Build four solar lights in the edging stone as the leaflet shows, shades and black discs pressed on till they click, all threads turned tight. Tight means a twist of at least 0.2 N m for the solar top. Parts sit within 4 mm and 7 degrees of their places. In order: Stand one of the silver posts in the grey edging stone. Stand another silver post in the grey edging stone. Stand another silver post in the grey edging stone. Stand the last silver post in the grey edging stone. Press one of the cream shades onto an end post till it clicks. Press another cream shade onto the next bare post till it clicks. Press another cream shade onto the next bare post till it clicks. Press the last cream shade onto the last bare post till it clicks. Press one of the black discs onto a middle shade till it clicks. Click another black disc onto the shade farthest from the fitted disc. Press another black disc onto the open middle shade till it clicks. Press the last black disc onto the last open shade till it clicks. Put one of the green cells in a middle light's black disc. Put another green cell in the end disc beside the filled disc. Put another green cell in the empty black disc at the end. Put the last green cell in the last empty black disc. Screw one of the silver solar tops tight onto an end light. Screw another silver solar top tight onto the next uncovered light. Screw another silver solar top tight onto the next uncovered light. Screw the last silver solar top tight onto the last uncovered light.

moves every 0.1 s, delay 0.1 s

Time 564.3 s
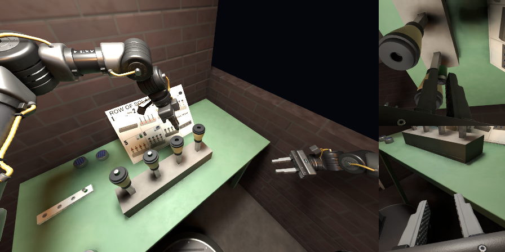C544 R594645324405532505502492600035e652573267 L493605352531595502487502599012e419531323

L545490501
L532497500500500500500
L516501500
hold
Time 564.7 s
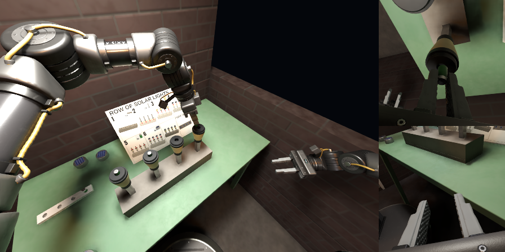C544 R594645324405531505502492600035e652573267 L509602352531595501488503599012e432529323

hold
hold
hold
L500502500
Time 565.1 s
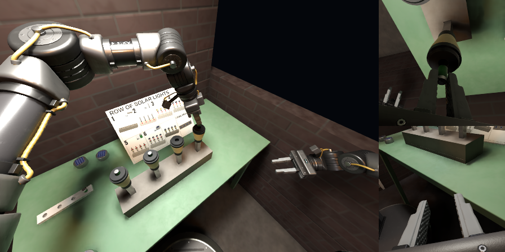C544 R594645324405532505502492600035e652573267 L510602352531595501488503599012e433529323

L500504500501500500500
L500506500
L500507500502500500500
L500507500
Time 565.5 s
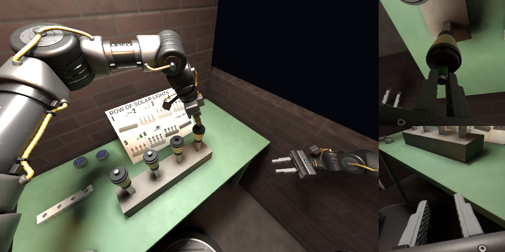C544 R594645324405532505502492600035e652573267 L510604352531595503488501599012e432530324

L500507500
L500507500
L499508499
L499508499
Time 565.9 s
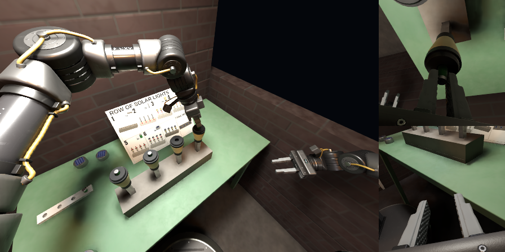C544 R594645324405532505502492600035e652573267 L510606352531595503488500599012e432532324

L500507500
L500506500
L500507500
hold
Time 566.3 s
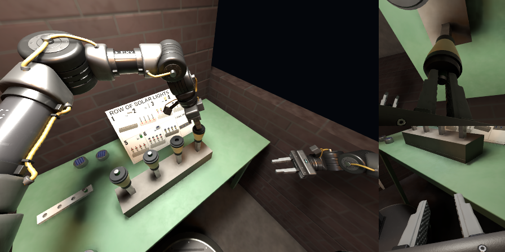C544 R594645324405532505502492600035e652573267 L510608352532595503488500599012e432534325

L500501500
hold
hold
hold
hold
